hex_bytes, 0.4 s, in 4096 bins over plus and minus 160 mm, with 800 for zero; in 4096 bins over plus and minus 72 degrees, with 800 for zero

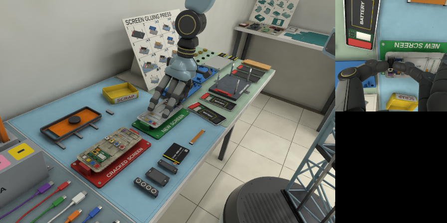R 77 438 717, -4 100 -6, -57 -7 -82, 8, tips 0 -18 158, 30 122 160, 0 13 160, -30 119 161. Camera 1285, 5 56 83, 100 -10 0

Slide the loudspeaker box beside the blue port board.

8028148198037F47F0F80800800800800800800800800800800800800
